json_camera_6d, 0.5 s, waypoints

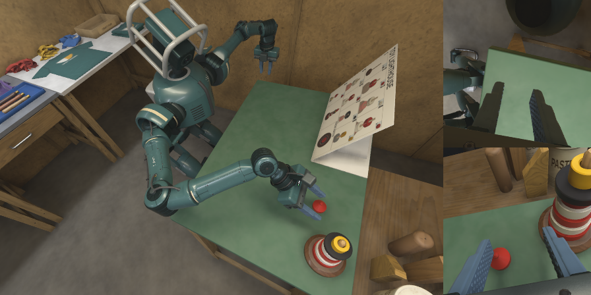R 269 161 572, 77 59 24, -42 75 -50, 60. L 224 -391 1045, 12 59 80, 88 31 -36, 32. Base. Camera 1506, -13 -60 -79
{"right": {"position": [0.269, 0.161, 0.572], "rotation": [0.478, -0.285, -0.831, -0.422, 0.755, -0.502], "gripper": 0.060}, "left": {"position": [0.224, -0.391, 1.045], "rotation": [0.458, -0.748, 0.480, 0.880, 0.307, -0.362], "gripper": 0.032}, "base": [0.000, 0.000, 0.000]}

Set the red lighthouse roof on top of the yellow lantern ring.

{"right": {"position": [0.302, 0.162, 0.647], "rotation": [0.497, -0.310, -0.810, -0.370, 0.769, -0.521], "gripper": 0.060}, "left": {"position": [0.224, -0.391, 1.045], "rotation": [0.458, -0.748, 0.480, 0.880, 0.307, -0.362], "gripper": 0.032}, "base": [0.000, 0.000, 0.000]}
